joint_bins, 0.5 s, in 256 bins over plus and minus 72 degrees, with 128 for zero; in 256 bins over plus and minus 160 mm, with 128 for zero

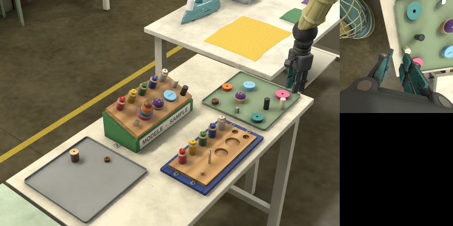R joints 170 24 -59 133 -9 -21 -85, 289 -631 137, 0 0 -100, 52 -86 0, 27. Torso joints 658. Base. Camera 577 1019 1204, 9 -80 -60, -99 -11 0

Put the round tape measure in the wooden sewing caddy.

118 133 136 106 136 115 118 105 128 128 128 128
